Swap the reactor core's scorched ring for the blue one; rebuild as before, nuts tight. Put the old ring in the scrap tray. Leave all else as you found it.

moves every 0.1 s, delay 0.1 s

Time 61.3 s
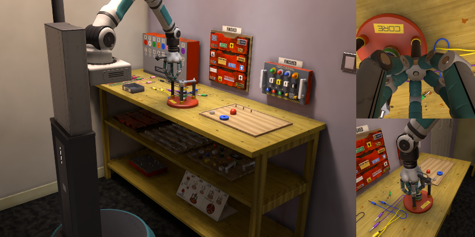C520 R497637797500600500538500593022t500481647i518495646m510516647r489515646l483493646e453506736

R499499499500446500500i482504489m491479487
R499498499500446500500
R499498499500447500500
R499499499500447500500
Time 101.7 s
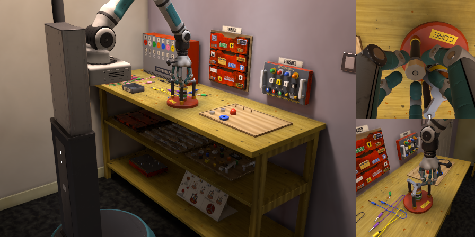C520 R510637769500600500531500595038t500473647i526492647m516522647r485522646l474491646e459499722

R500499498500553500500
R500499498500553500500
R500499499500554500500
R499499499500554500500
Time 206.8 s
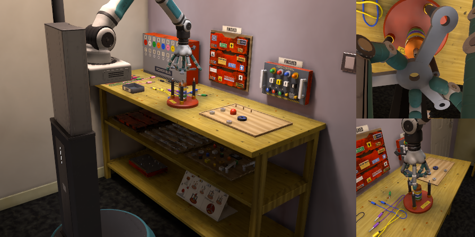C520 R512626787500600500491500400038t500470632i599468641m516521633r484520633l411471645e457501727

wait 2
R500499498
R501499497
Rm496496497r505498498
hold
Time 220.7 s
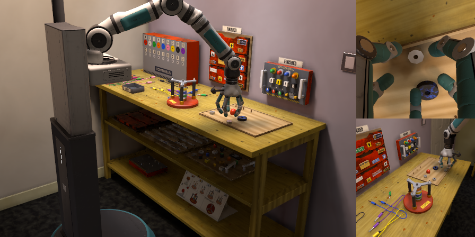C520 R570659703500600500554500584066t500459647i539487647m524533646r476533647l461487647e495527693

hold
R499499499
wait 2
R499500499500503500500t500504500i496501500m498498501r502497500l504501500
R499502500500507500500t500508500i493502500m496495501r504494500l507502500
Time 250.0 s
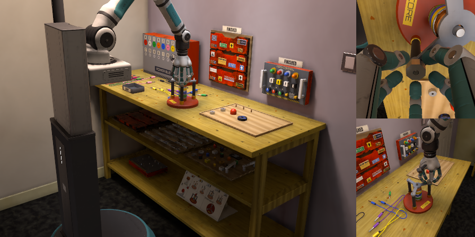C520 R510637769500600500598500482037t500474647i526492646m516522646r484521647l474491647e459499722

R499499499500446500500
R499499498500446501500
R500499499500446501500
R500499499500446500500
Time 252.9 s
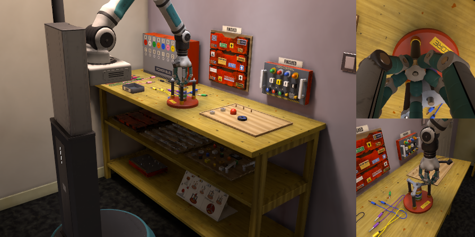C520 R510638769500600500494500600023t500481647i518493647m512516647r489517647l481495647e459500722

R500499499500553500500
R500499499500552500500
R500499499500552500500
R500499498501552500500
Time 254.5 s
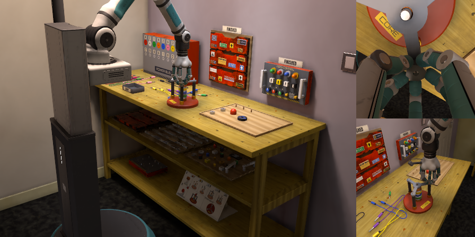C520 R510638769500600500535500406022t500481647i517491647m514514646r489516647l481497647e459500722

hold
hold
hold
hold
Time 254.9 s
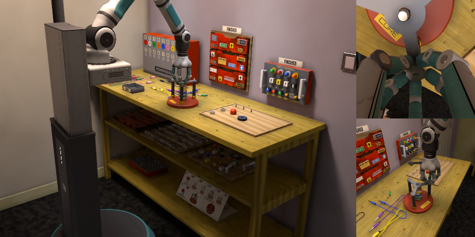C520 R510638769500600500533500406023t500481647i517491647m513514646r488516647l481497647e459500722

hold
Rt500507497i491512494m488495495r505490495l515494494
R500499499500502500500t500513494i484515489m483489490r510484490l522496489
R500499499500508500500t500518490i477518483m479483484r514478484l529497483
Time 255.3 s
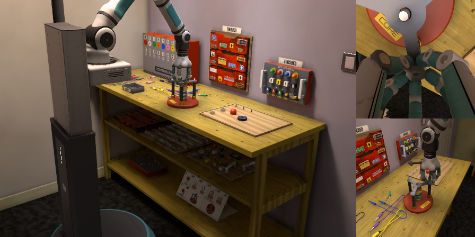C520 R510638769500600500533500406022t500482646i517491647m513515646r488515647l481497647e459500722

R500499498500514500500
R500499498500516500500r516479484l529498482
R500499498500516500500i478517483l529497483
R500499498500511499500m480483484
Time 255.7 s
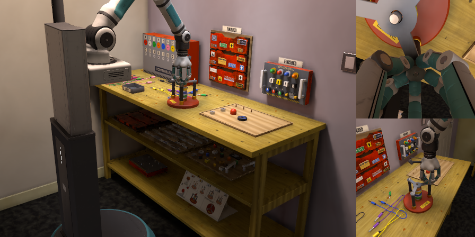C520 R510638769500600500516500401021t500483646i516492646m512515646r488515646l482496647e460500722

hold
Ri479519482l529495482
hold
hold
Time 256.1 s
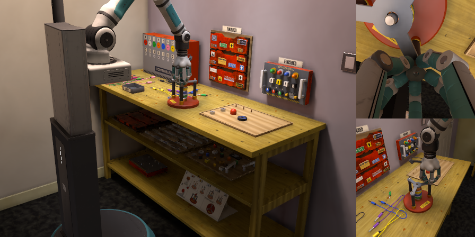C520 R510638769500600500510500400021t500483646i517492646m512515646r488515646l482496647e459500722

Ri479520483m479484483l529494482
hold
hold
Ri479521483m479484484r516480484l530493482
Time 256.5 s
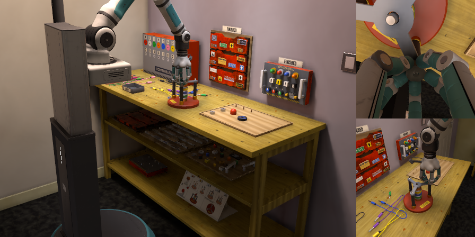C520 R510638769500600500510500400021t500482646i517492646m511515646r488515646l482496647e459500722

hold
hold
hold
Rt500511494i484513489m487488491r512487491l521497489
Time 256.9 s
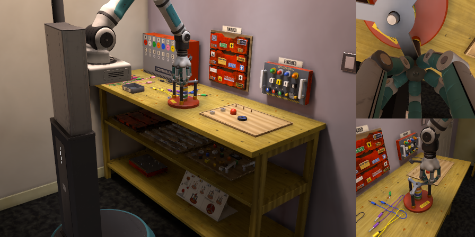C520 R510638769500600500510500400021t500483646i517493646m511515646r488515646l482496647e459500722

R501498499t500503499i496504498m496497498r503497498l505499498
Rt500499500i501500500m500501500r500501500l499500500
hold
Rt500499499m500500499r500500499
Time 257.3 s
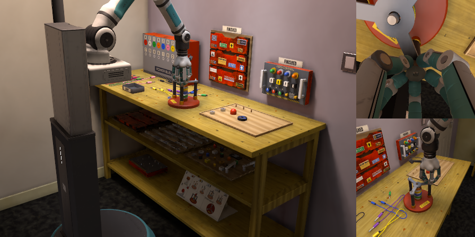C520 R510638769500600500509500400025t500481647i518491647m512516647r487516647l480497647e459500722

Ri501500499m500500499r500500499l500498499
Rt500497499i504500499m502503499r498502499l498497499
Rt500493500i508499499m504506499r497506499l494495499
Ri507500500m504506500r497506500
Ri504500501m502503501r499503501l496498501
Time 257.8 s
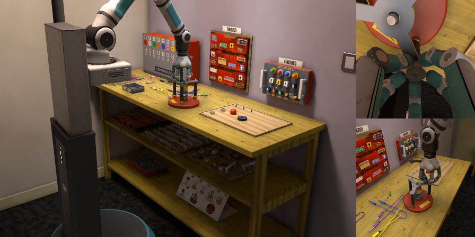C520 R510638769500600500509500400031t500477646i522491646m514519646r485519646l477494646e459500722

Rl499499501
hold
R499498498l501500500
hold
hold
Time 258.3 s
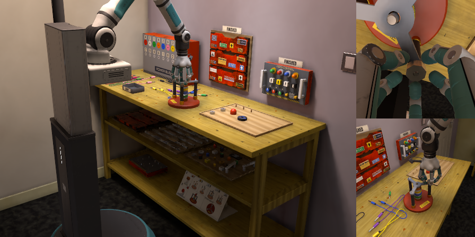C520 R510637769500600500509500400038t500473646i526491647m516522647r484522647l474492647e459500722

hold
R500492499
R500485499
R501481498501496500500
R505481496500490501500
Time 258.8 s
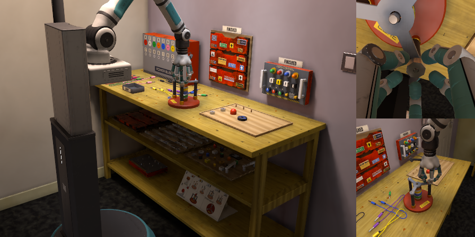C520 R510634769501600500509500400038t500473646i526491647m516522647r484522647l474492647e458498721

R517484493500480500500
R530490490500470500500
R540494487500462500500
R546496485500458500500
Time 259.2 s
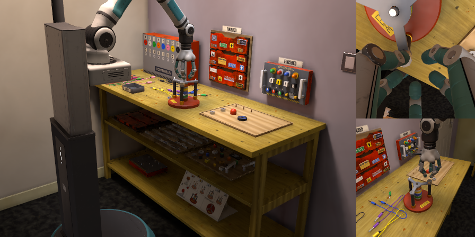C520 R517628767500600500536500407038t500473646i526491647m516522647r484522647l474492647e459497718

R548497484500456500500
R549499483500456500500
R549501483500455500500
R547506484500454499500
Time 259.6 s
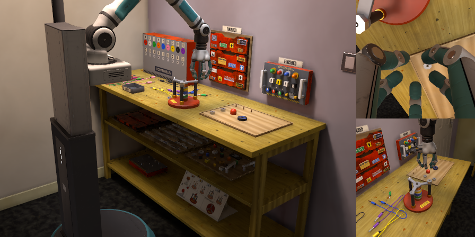C520 R537627760500600500584501446038t500473646i526491647m516522647r484522647l474492647e469503716

R543511486500453499500
R537517488500453500500
R533523489500452500500
R527530490500450499500
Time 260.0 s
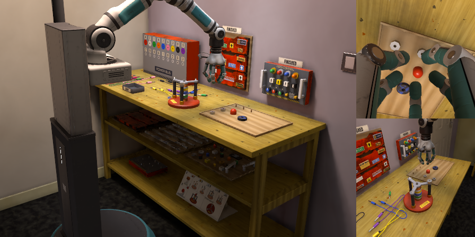C520 R556632755499600500599501512038t500473646i526491647m516522647r484522647l474492647e480515715

R521538492501449499500
R515541494501452499500
R509540496500458499500
R504532498500467499500
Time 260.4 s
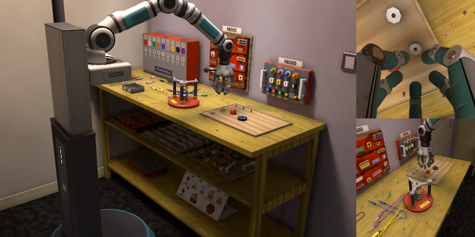C520 R566648751499600500567500574038t500473646i526491647m516522647r484522647l474492647e489529715

R500522499500479499500
R499512499500489499500
R499505499500495500500
hold
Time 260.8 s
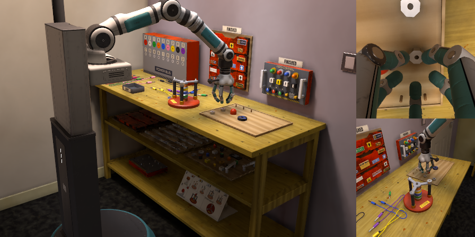C520 R567658751500600500537500593038t500473646i526491647m516522647r484522647l474492647e492536716

hold
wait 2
R499498500
hold
hold
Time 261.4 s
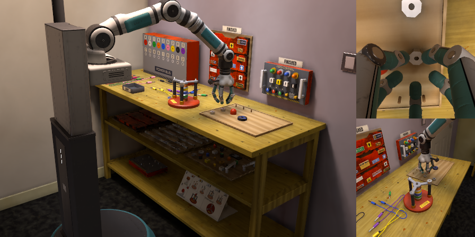C520 R567659751500600500536500593038t500473646i526491647m516522647r484522647l474492647e492537716

hold
R499506501
R500513502
R500520501
R500522500
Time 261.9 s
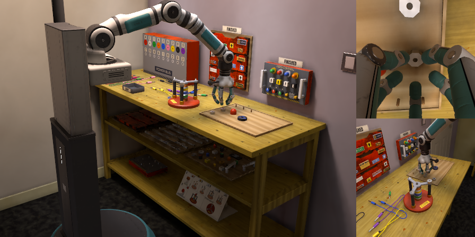C520 R567661752500600500536500593038t500473646i526491647m516522647r484522647l474492647e492539717

R499518499
R499513499
R499506499
hold
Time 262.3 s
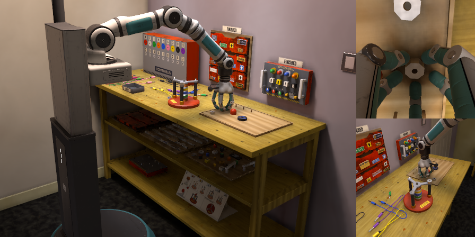C520 R567669752499600500536501593038t500473646i526491647m516522647r484522647l474492647e494545718

hold
hold
Rt500503501i497502500m498497500r503497500l504501500
Rt500504501i495502500m497496500r504496500l505502500
R500500499t500505500i495502500m497496500r504495500l505502500
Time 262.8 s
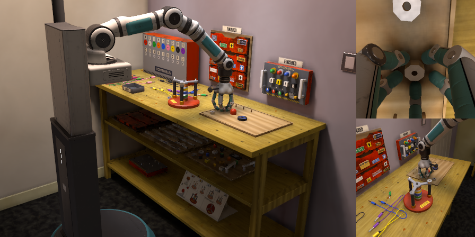C520 R567670752500600500536500593037t500474646i525491647m516521647r484521647l475492647e494545718

Rt500506500i495502500m497496500r503495500l506502500
R499499499t500506500i495502500m497496500r503495500l506502500
Rt500505500i495502500m496496500r503495500l506502500
Rt500503498i496501497m497497497r503496497l505501497
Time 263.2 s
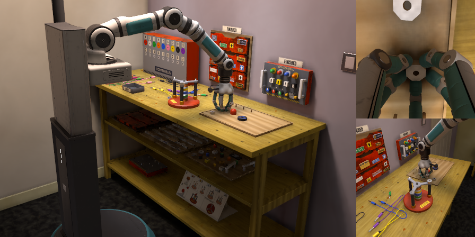C520 R568670752500600500536500593025t500480647i520494647m513517647r488516648l480494648e494545718

Rt500507496i490503494m494492494r506491494l510503494
Rt500510493i485504491m491487491r510487490l515505490
Rt500511494i484504492m490487492r510487491l516506491
Ri485504492
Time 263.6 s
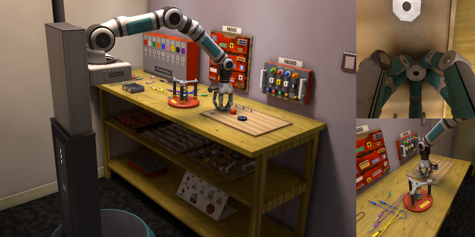C520 R567670752500600500536500593022t500481647i519494646m512516646r489515647l482494647e494545718

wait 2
R499500499
R499497499
R499492499
R500485499500498500500
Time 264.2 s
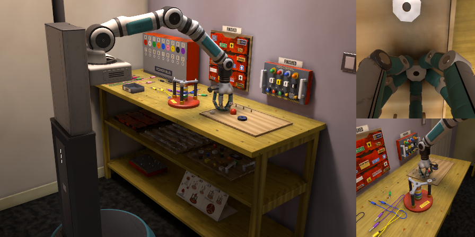C520 R567670752500600500536500593022t500482646i519494646m513516646r489515647l482494647e494545718

R500480499500494500500
R498472500500487500500
R497462501500478500500
R494453503500469500500
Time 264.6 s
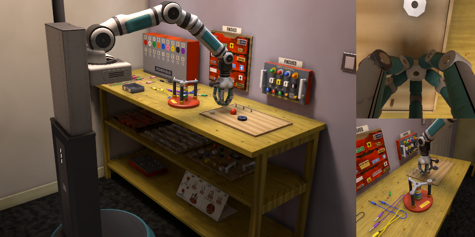C520 R567660752500600500523500597022t500482646i519494646m513516646r489515647l482494647e492539717

R489446506500462500500
R482444510500457500500
R475447515500453500500
R467454520500450501500
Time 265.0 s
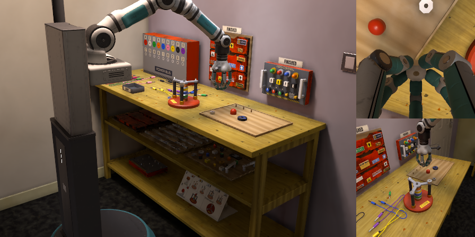C520 R562638756501600500466500594022t500482646i519494646m513516646r489515647l482494647e485523716

R461462525500450501500
R456472529500453500500
R452481531500456500500
R450489531500458501500t500510495m489489492l514506492
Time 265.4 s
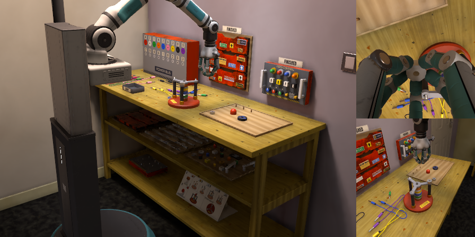C520 R545623768501600500413500549022t500482646i519494646m513516646r489515647l482494647e473509718

R449495532500461501500
R449499532500463500500
R449500532500464500500
R449500531500464501500
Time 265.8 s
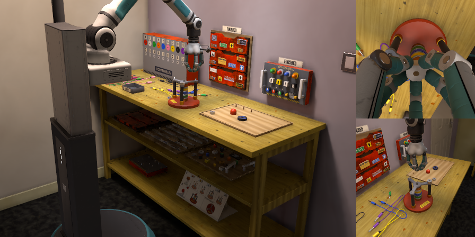C520 R523622782501600500400501493022t500482646i519494646m512516646r489515647l482494647e462502723

R451501530500464501500
R457503527501467500500
R465505521501473500500
R477506514500480501500
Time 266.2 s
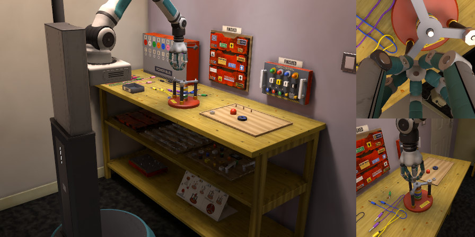C520 R503623795501600500416501446022t500482646i519494646m512516646r489515647l482494647e453500729

R488507507500488501500
R495506502501494500500
R498502499501498500500
R500499498
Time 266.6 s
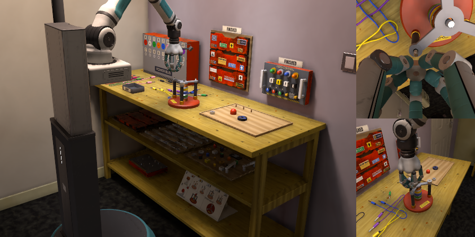C520 R499626798500600500426500433022t500482646i519494646m512516646r489515647l482494647e451502732

hold
hold
hold
Ri485503492r509487491l514507492
R500499498
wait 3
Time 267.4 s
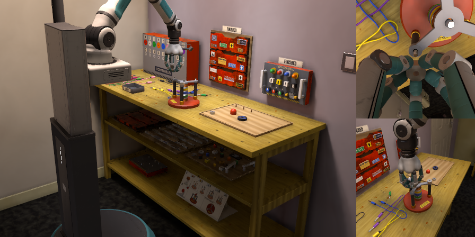C520 R499626798500600500426500433022t500482646i519494646m512516646r489515646l482494647e451502732

R500503499
R500507499
R501513499
R501515499
R501513499
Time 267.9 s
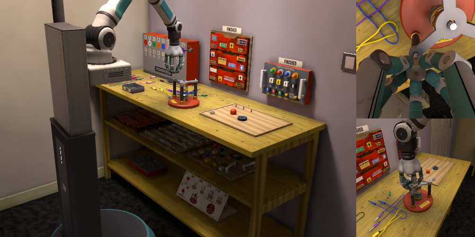C520 R499629798500600500426500433022t500482646i519494646m512516646r489515646l482494647e452503733

R500508499
R500506498
R500505498
hold
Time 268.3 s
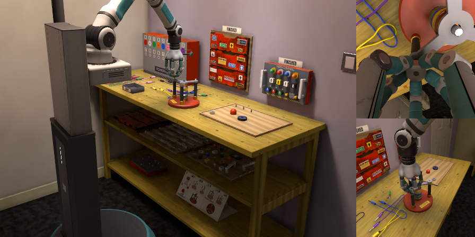C520 R499634798500600500426500433022t500482646i519494646m512516646r489515646l482494647e454506735

hold
hold
R499501499
R499503499
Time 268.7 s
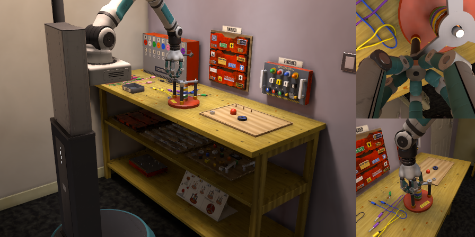C520 R500635798500600500426500433022t500482646i519494646m512516646r489515646l482494647e454506735

R499504499
R499504498500502500500
R499502498500513500500
R499500498500526500500
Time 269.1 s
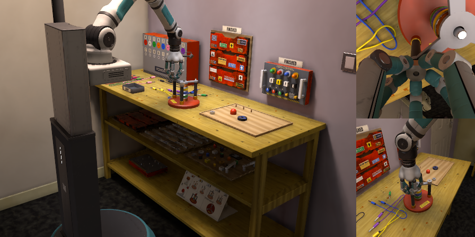C520 R500637798500600500424500435022t500481646i519494646m512516646r489515646l482494647e454507736

R499500498500539500500
R500500498500549500500
R500500498500553500500
R500500498500554500500
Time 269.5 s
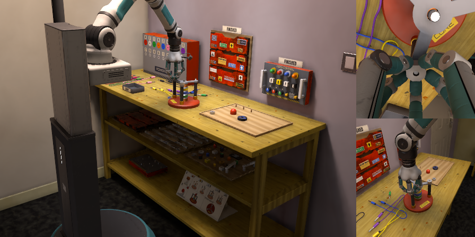C520 R500637798500600500400500490022t500481646i519494646m512516646r489515646l482494647e454507736

R500500498500554500500
R500500498500554501500
R500500498500554500500
R500500498500554500500
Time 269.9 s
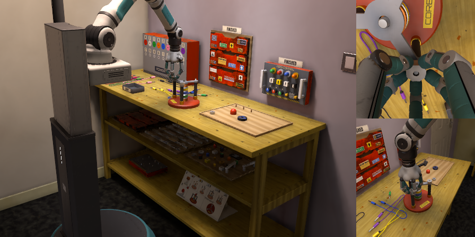C520 R500637798500600500423500564022t500482646i519494646m512516646r489515646l482494647e455507736

R499500498500553500500
R499500498500553500500
R499500498500554500500t501509495m488489491l515506491
R499500498501554500500
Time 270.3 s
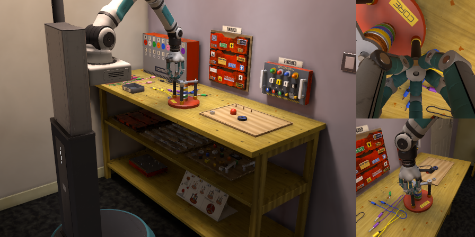C520 R500637798500600499491501600022t500482646i519494646m512516646r489515646l482494647e455507736

R500500498501554500500
R500500498500554500500
R499500498500554500500
R499500498500554500500
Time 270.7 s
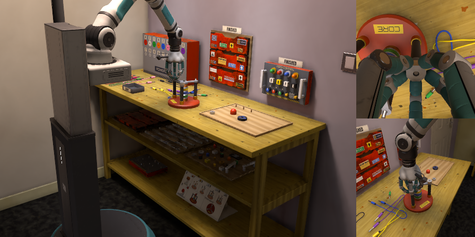C520 R500637798500600500565500576022t500481646i518494646m512516646r489515646l482494646e455507736

R499500498500553500500
R499500498500553500500
R499500498501554500500
R499500498501554500500
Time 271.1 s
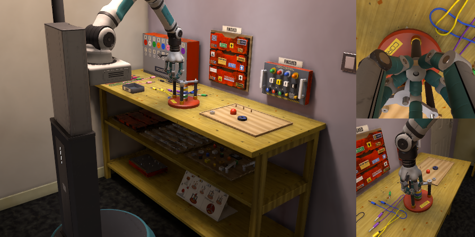C520 R500637798500600500600500508022t500481646i518494646m512516646r489515646l482494646e455507736

R499500498500554500500
R499500498500554500500
R499500498500554500500
R499500498500553500500
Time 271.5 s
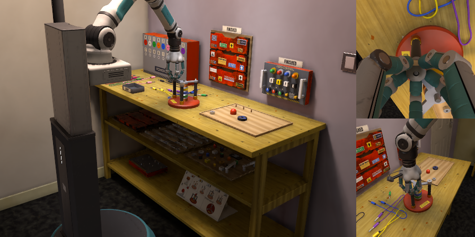C520 R500637798500600500575500434022t500481646i519494646m512516646r489515646l482494646e455507736

R499500498500553500500
R499500498500554500500
R499500499500554500500
R499500499500547500500
